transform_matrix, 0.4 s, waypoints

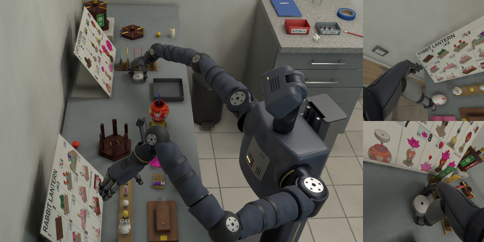R 283 -906 17, 0 0 -100, 58 -81 0, 68, tips 15 7 124, 24 89 125, 6 90 125, -10 40 66, -22 39 59. L 610 20 342, 0 0 -100, -100 0 0, 96, tips 15 12 123, 21 -106 124, 4 -106 125, -13 -107 122, -28 -104 102. Base. Camera 804 872 1429, -30 -67 -68, -93 35 6
right matrix: 0.813 0.582 0.000 0.283 0.582 -0.813 0.001 -0.906 0.000 -0.001 -1.000 0.017; gripper: 0.068; thumb: 0.015 0.007 0.124; index: 0.024 0.089 0.125; middle: 0.006 0.090 0.125; ring: -0.010 0.040 0.066; little: -0.022 0.039 0.059
left matrix: 0.001 -1.000 -0.001 0.610 -1.000 -0.001 0.001 0.020 -0.001 0.001 -1.000 0.342; gripper: 0.096; thumb: 0.015 0.012 0.123; index: 0.021 -0.106 0.124; middle: 0.004 -0.106 0.125; ring: -0.013 -0.107 0.122; little: -0.028 -0.104 0.102
base: 0.000 0.000 0.000

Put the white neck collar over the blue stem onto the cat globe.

right matrix: 0.813 0.582 0.000 0.284 0.582 -0.813 0.001 -0.906 0.000 -0.001 -1.000 0.017; gripper: 0.061; thumb: 0.015 0.009 0.124; index: 0.024 0.085 0.125; middle: 0.006 0.085 0.125; ring: -0.011 0.040 0.066; little: -0.021 0.039 0.058
left matrix: 0.001 -1.000 -0.001 0.610 -1.000 -0.001 0.000 0.020 0.000 0.001 -1.000 0.342
